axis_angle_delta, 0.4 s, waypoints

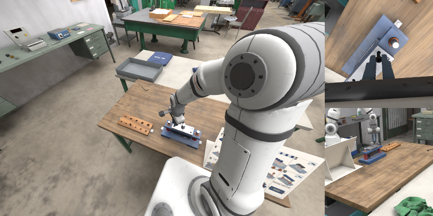R 343 260 165, 1 0 -100, 67 74 1, 11. Base. Camera -8 182 766, 56 26 -78, 42 -91 0

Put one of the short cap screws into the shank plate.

position: 0.0 0.0 -1.1; rotation: 0.32 -0.95 -0.01 0.1; gripper: 0.0
base: 0.0 0.0 0.0
